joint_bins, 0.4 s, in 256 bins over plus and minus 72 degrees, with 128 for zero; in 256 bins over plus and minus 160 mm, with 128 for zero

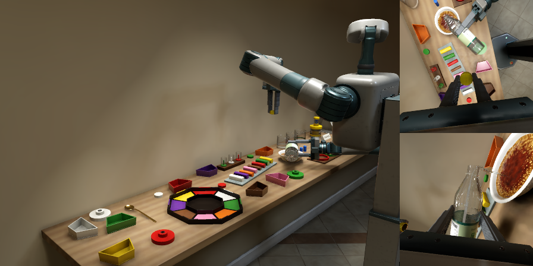R joints -17 43 -9 110 -29 10 -25, 553 -310 118, 87 49 -6, -4 -4 -100, 67. L joints 109 -2 -99 80 110 -84 160, 571 -136 366, 0 0 -100, -99 17 0, 33. Torso joints 859. Base. Camera -497 1540 764, 67 -69 -26, -72 -70 -1

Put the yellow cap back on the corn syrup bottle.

127 128 131 131 117 126 116 123 128 128 128 128 128 128 128 1 128 128 128 128
